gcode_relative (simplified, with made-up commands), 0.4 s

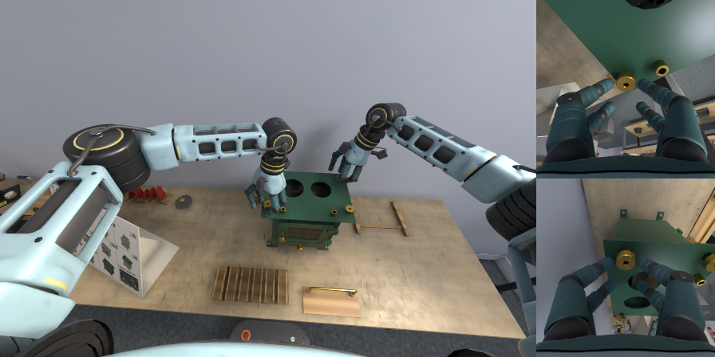R 564 -202 307, -1 26 -97, -100 -6 0, 30, tips 19 -23 131, 19 23 131, -19 23 131, -19 -23 131. L 427 33 306, -22 14 -97, -55 -84 0, 30, tips 18 23 131, 19 -24 131, -19 -23 131, -19 23 131. Base. Camera 132 3 785, 64 4 -77, 6 -100 0

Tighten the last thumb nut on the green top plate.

T1 G91 G1 X-11.4 Y-8.0 Z-0.3 A0.0 B0.0 C46.5 S30.7
T2 G91 G1 X0.0 Y-13.2 Z-0.1 A0.1 B-0.1 C46.7 S30.3
